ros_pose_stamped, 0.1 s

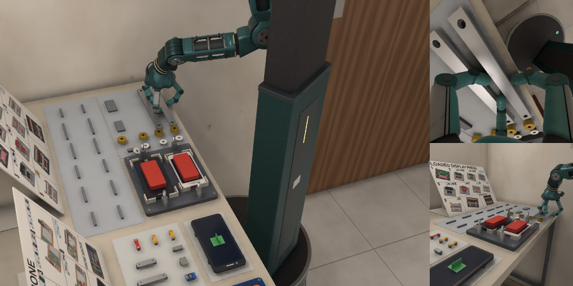R 290 108 2, 0 0 -100, -100 5 0, 39, tips 0 -28 136, 24 14 137, -25 14 136. Base. Camera -661 1200 1030, 43 -64 -63, -82 -58 3
pose: {position: {x: 0.2896, y: 0.1084, z: 0.0016}, orientation: {x: -0.690, y: 0.724, z: 0.001, w: 0.000}}
gripper: {position: 0.0395}
thumb: {thumb_x: 0.0000, thumb_y: -0.0279, thumb_z: 0.1360}
index: {index_x: 0.0241, index_y: 0.0139, index_z: 0.1367}
middle: {middle_x: -0.0245, middle_y: 0.0142, middle_z: 0.1363}
base: {forward: 0.0000, left: 0.0000, turn_left: 0.000}

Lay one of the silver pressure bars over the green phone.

pose: {position: {x: 0.2873, y: 0.1049, z: -0.0011}, orientation: {x: -0.690, y: 0.724, z: 0.001, w: 0.000}}
gripper: {position: 0.0398}
thumb: {thumb_x: 0.0000, thumb_y: -0.0279, thumb_z: 0.1369}
index: {index_x: 0.0246, index_y: 0.0136, index_z: 0.1369}
middle: {middle_x: -0.0250, middle_y: 0.0139, middle_z: 0.1364}
base: {forward: 0.0003, left: 0.0000, turn_left: 0.000}
